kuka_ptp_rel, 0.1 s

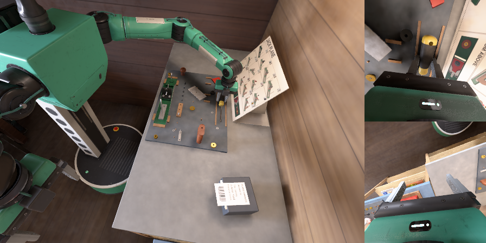R joints -2 116 19 113 -59 94 -151, 430 -444 314, 0 0 -100, 0 100 0, 110. L joints 84 34 -91 69 85 -87 -46, 728 274 31, -1 5 -100, 99 16 0, 32. Torso joints 608. Base. Camera 694 -435 716, -15 57 -81, 95 31 4

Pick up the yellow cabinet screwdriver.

L: PTP_REL {A1 0.23, A2 0.03, A3 0.13, A4 0.05, A5 0.08, A6 -0.31, A7 -0.02}
L: GRIP(0.7)
